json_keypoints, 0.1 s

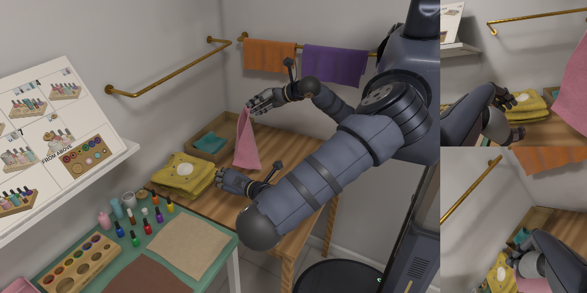R 510 -90 330, 74 57 -36, 49 -82 -30, 0, tips 12 47 123, 21 45 124, 4 53 128, -12 47 122, -28 49 109. L 505 104 134, 54 -52 -67, -83 -19 -52, 42, tips 15 -18 125, 21 -75 126, 4 -75 126, -13 -75 122, -28 -78 109. Base. Camera 95 819 858, 43 -70 -58, -88 -47 -8
{"right": {"points": [421.9, -159.0, 373.5, 505.3, -82.0, 333.4, 515.1, -98.3, 327.3], "thumb": [12.3, 47.1, 122.7], "index": [21.1, 44.9, 123.7], "middle": [3.8, 53.0, 128.0], "ring": [-12.4, 47.2, 122.0], "little": [-27.7, 48.7, 109.2]}, "left": {"points": [441.1, 165.6, 214.4, 479.7, 97.7, 118.2, 531.2, 109.7, 150.4], "thumb": [15.0, -18.1, 124.5], "index": [20.6, -75.0, 125.7], "middle": [4.1, -75.0, 125.7], "ring": [-12.7, -75.4, 121.6], "little": [-27.6, -77.9, 109.3]}, "base": [0.0, 0.0, 0.000]}

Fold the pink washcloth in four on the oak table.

{"right": {"points": [421.6, -159.1, 373.6, 505.0, -82.1, 333.6, 514.9, -98.4, 327.5], "thumb": [21.0, 83.7, 98.8], "index": [18.0, 25.0, 112.2], "middle": [5.6, 34.7, 118.5], "ring": [-12.3, 47.7, 121.9]}, "left": {"points": [461.8, 155.6, 213.7, 492.7, 80.5, 120.1, 545.7, 89.3, 151.1], "thumb": [15.1, -17.9, 124.5], "little": [-27.5, -78.0, 109.3]}}
